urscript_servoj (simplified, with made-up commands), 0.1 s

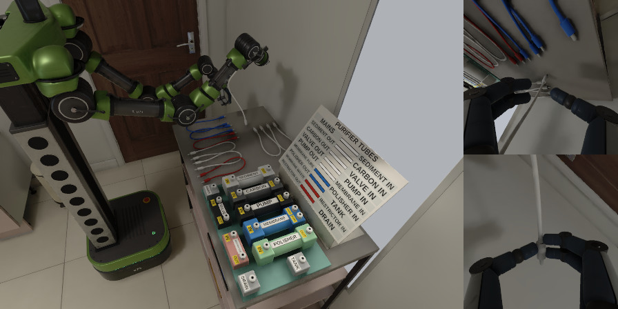R joints -2 62 72 21 -85 -80, 842 -31 1261, 43 88 -22, -57 45 69, 6, tips 0 -12 127, 12 11 130, -12 12 130. L joints -11 36 87 -6 -87 -109, 724 32 961, 20 -57 -80, 67 67 -31, 26, tips 0 22 129, 12 -21 131, -12 -21 131. Torso joints 549. Base. Camera 277 -1088 1757, 28 66 -70, 93 -38 1
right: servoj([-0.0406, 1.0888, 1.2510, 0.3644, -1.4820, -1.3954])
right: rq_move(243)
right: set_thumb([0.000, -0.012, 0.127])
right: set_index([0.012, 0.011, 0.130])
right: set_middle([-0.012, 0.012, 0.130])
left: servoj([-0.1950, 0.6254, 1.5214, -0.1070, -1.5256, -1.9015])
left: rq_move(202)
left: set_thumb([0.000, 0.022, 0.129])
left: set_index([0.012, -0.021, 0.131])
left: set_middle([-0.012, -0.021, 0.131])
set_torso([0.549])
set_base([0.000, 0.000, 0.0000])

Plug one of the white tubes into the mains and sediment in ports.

right: servoj([-0.0406, 1.0850, 1.2523, 0.3647, -1.4790, -1.3963])
right: rq_move(255)
right: set_thumb([0.000, -0.001, 0.120])
right: set_index([0.012, 0.001, 0.124])
right: set_middle([-0.012, 0.001, 0.124])
left: set_thumb([0.000, 0.022, 0.130])
set_base([0.000, 0.000, 0.0002])
